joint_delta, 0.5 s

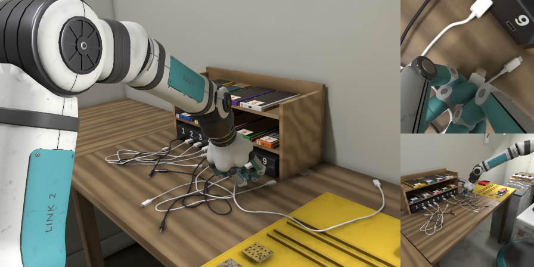R joints -33 15 105 -5 33 124, 584 323 25, 41 21 -89, 8 -98 -19, 13, tips 0 -12 133, -20 7 91, 9 16 132, 14 1 116, 11 -10 115. Torso joints 420. Base. Camera 103 -381 459, 45 83 -34, 86 -50 -7

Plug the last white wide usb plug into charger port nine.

R517492513439504611487t500507494i500500503m497493495r499494495l502505495 B500500500
